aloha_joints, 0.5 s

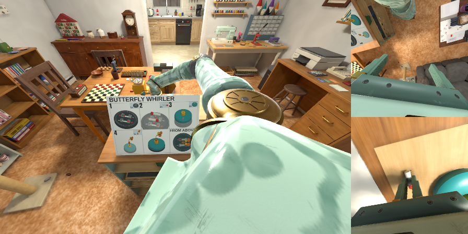R joints 87 66 -116 70 -101 70 -46, 445 -537 31, -1 -1 -100, 48 -88 0, 12. L joints 167 45 -107 104 -92 139 -173, 286 219 569, 13 0 -99, -1 100 0, 110. Torso joints 396. Base. Head -63 46. Camera 84 -72 574, 32 -62 -72, -89 -45 0
[2.921, 0.781, -1.876, 1.810, -1.604, 2.433, -3.013, 1.00, 1.524, 1.150, -2.019, 1.221, -1.760, 1.222, -0.796, 0.11, 0.396, 0.000, 0.000, 0.000, -1.100, 0.801]

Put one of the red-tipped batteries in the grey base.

[2.922, 0.781, -1.875, 1.810, -1.603, 2.433, -3.012, 1.00, 1.798, 1.357, -2.020, 1.452, -1.950, 1.528, -0.878, 0.00, 0.396, 0.000, 0.000, 0.000, -1.100, 0.801]
